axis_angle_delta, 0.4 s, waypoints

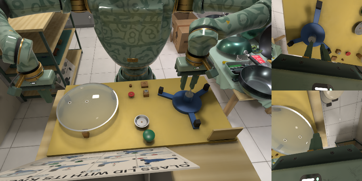R 515 -283 107, 1 0 -100, 13 -99 0, 0. L 442 231 125, 0 0 -100, 14 -99 0, 25. Base. Camera 885 71 573, -67 -5 -74, -6 100 -2

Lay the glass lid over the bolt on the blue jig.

right position: 0.0 -0.1 -0.1; rotation: 0.84 0.54 -0.03 0.1; gripper: 0.0
left position: 1.3 -9.6 0.3; rotation: 0.85 -0.46 -0.24 0.1; gripper: 1.6
base: 0.0 0.0 0.0
